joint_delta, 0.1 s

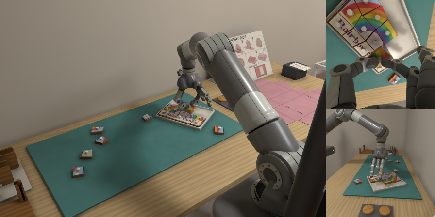R joints 5 54 -26 66 -3 76 53, 713 -245 93, -2 -8 -100, -23 -97 8, 5, tips 0 -17 158, 30 96 176, 0 11 160, -30 95 176. Torso joints 769. Base. Camera -216 596 806, 70 -51 -51, -59 -81 0

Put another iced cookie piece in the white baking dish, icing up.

R544548491424503540512495t500505497i500500500m500492496 B500500500
